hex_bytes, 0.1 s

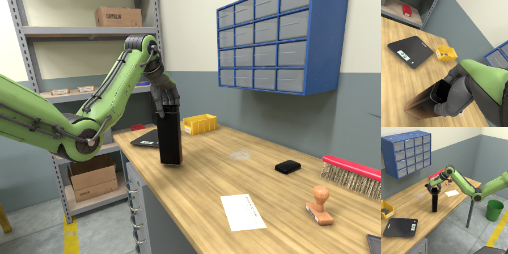R -92 154 722, 10 99 -3, 29 0 96, 38, tips 16 17 125, 21 70 126, 4 71 126, -13 71 122. Camera 352, -2 28 96, 100 7 0

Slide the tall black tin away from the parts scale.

7F074380680D800823C25800800800800800800800800800800800800
